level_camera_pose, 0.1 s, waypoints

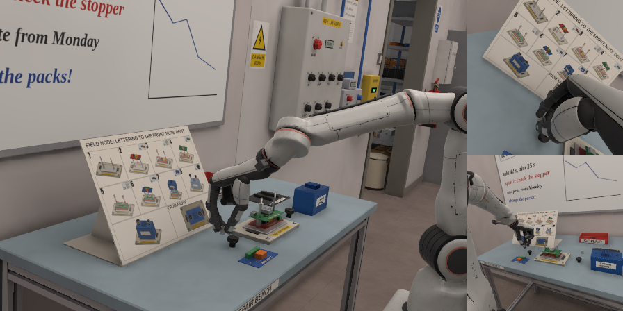R 22 447 1261, -4 100 3, -86 -5 51, 3, tips 21 55 177, 33 79 178, 9 79 178, -14 57 86, -30 57 78. Base. Camera 513, 2 21 98, 99 -10 0
R506612565496600503414495551003t500500500i500500500m500500500r500500500l500500500 B500500500

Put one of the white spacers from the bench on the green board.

R517600581496600503414495551000t501506498i500498500m500498499r500502497l500501499
